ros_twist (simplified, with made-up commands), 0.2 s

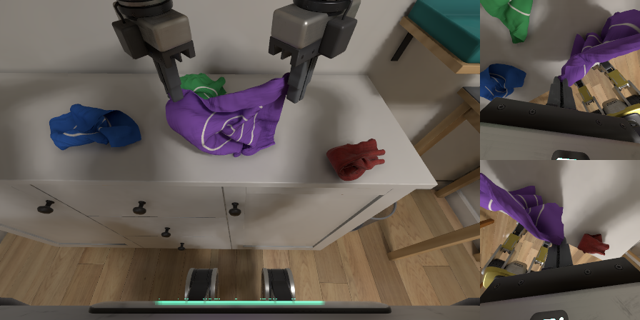R 395 -93 974, 0 0 -100, 65 -76 0, 2. L 410 115 965, 0 0 -100, -72 -69 0, 2. Base. Head 0 54. Camera 113 0 1176, 58 0 -81, 0 -100 0

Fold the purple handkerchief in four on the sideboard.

right_twist: {linear: {x: 0.005, y: -0.059, z: 0.027}, angular: {x: 0.01, y: 0.00, z: 0.20}}
right_gripper: {position: 0.004}
left_twist: {linear: {x: -0.027, y: -0.037, z: 0.067}, angular: {x: 0.00, y: 0.00, z: 0.00}}
left_gripper: {position: 0.003}
cmd_vel: {linear: {x: 0.000, y: 0.000}, angular: {z: 0.00}}
head: {pan: 0.00, tilt: 0.00}
